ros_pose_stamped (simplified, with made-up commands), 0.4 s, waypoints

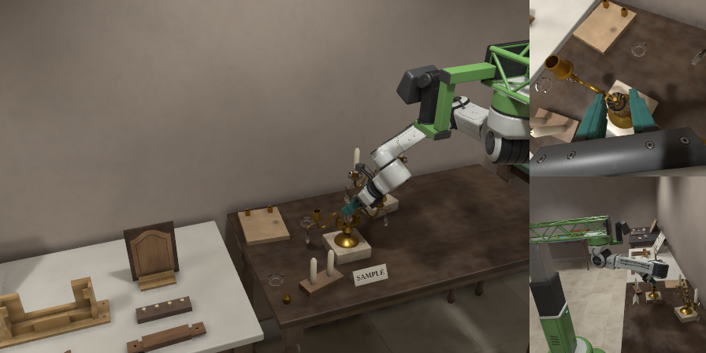R 678 284 964, 51 42 -75, 63 -78 0, 35. Base. Camera -653 1020 1947, 83 -27 -49, -33 -94 -3
pose: {position: {x: 0.6783, y: 0.2835, z: 0.9642}, orientation: {x: -0.883, y: -0.313, z: -0.330, w: 0.118}}
gripper: {position: 0.0345}
base: {forward: 0.0000, left: 0.0000, turn_left: 0.000}

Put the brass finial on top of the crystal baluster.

pose: {position: {x: 0.6786, y: 0.2838, z: 1.0049}, orientation: {x: -0.883, y: -0.313, z: -0.329, w: 0.119}}
